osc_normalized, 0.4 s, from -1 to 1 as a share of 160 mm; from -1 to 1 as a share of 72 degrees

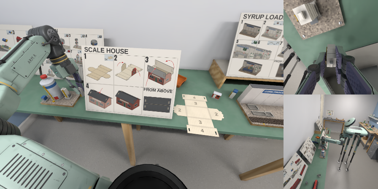R 627 372 75, -7 -20 -98, 94 -34 1, 17. Base. Head 7 45. Camera 237 10 465, 71 9 -70, 12 -99 0

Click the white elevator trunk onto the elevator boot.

[-0.042, 0.341, 0.387, -0.002, -0.002, 0.189, 0.84, 0.000, 0.000, 0.000, 0.000, 0.000]
